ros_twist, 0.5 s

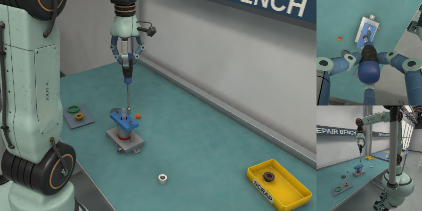R 339 156 1212, 0 -1 -100, -98 20 0, 25, tips 0 -21 146, 18 10 145, -17 10 145. Base. Camera -145 -513 1591, 57 61 -55, 74 -67 3

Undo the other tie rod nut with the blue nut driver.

twist: {linear: {x: -0.002, y: 0.034, z: 0.019}, angular: {x: -0.02, y: -0.02, z: -1.98}}
gripper: {position: 0.010}
thumb: {thumb_x: 0.000, thumb_y: 0.000, thumb_z: 0.000}
index: {index_x: 0.000, index_y: 0.000, index_z: 0.000}
middle: {middle_x: 0.000, middle_y: 0.000, middle_z: 0.000}
cmd_vel: {linear: {x: 0.000, y: 0.000}, angular: {z: 0.000}}
